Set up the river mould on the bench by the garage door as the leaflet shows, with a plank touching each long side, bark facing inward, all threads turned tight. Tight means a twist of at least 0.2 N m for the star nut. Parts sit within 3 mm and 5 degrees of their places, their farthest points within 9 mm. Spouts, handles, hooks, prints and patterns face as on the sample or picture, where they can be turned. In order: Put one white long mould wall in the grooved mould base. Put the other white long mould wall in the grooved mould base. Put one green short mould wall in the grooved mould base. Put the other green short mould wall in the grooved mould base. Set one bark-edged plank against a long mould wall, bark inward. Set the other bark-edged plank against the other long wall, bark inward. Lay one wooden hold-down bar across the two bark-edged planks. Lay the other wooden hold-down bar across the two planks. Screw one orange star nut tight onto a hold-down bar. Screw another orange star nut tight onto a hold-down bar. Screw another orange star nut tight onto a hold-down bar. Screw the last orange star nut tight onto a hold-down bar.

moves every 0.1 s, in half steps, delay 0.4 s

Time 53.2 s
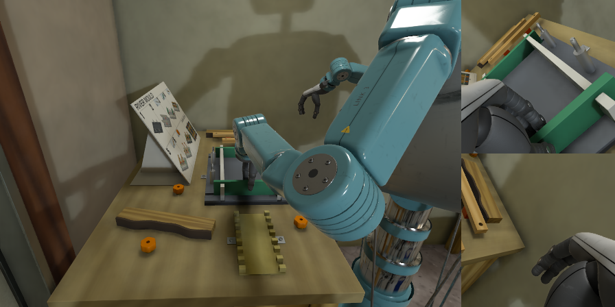C525 R586567521498600501447498585056t515511624i522582626m504583626e673529506 L516591409502600497504497400006t515465624i521444625m504444625e533538317

L500502500502500501500
hold
hold
L498504499t502479492i499513495m501506498
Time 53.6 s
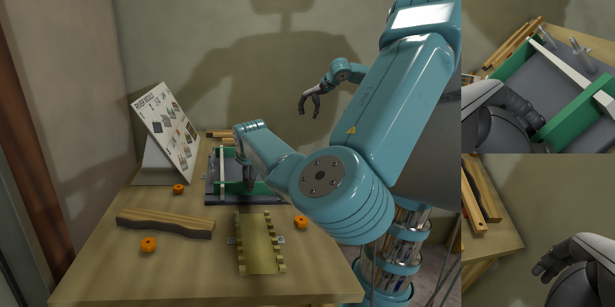C525 R586567521498600501447498585056t515511624i522582626m504583626e673529506 L516592409502600502504502400006t515465624i521444625m504443625e534537316

L498506499t504468484i498520490m501510495
L498512499t504464481i498523488m501512494
L500516497t504463481i497524488m500513494
L500520497i497524488
L498522496
